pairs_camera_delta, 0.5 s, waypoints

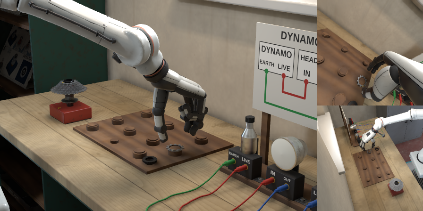R 50 68 1404, 2 94 33, 81 -21 55, 66, tips 21 23 177, 33 110 178, 9 110 178, -14 57 94, -30 55 84. Camera 581, -1 -95 -31

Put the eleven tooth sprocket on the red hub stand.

position x=-3 y=+16 z=+9 grip=-19 thumb thumb_x=+0 thumb_y=+12 thumb_z=+0 index index_x=+0 index_y=-11 index_z=+0 middle middle_x=+0 middle_y=-11 middle_z=+0 ring ring_x=+0 ring_y=+0 ring_z=+0 little little_x=+0 little_y=+0 little_z=+0
